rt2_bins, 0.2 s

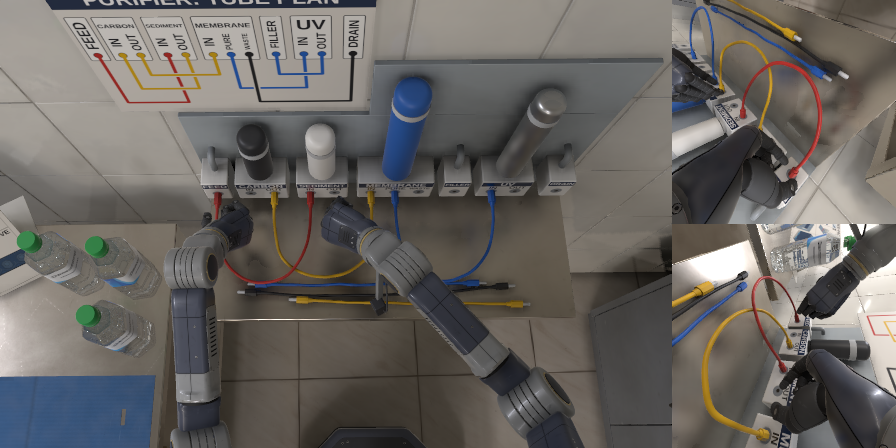R 639 87 127, 68 -11 -73, 17 99 0, 10, tips 16 29 124, 15 65 126, 6 44 71, -10 40 63, -22 40 57. L 636 334 126, 67 47 -58, -19 86 47, 11, tips 15 -28 125, 15 -66 126, 6 -43 70, -10 -41 63, -21 -39 58. Base. Camera 253 106 1212, 32 0 -95, 0 -100 0

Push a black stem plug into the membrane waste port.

0 110 95 128 128 128 105 228 128 128 128 128 128 128 128 128 129 128 128 128 128 128 128 110 125 129 120 121 153 226 128 128 128 128 128 128 128 128 128 128 128 128 128 128 129 128 128 128
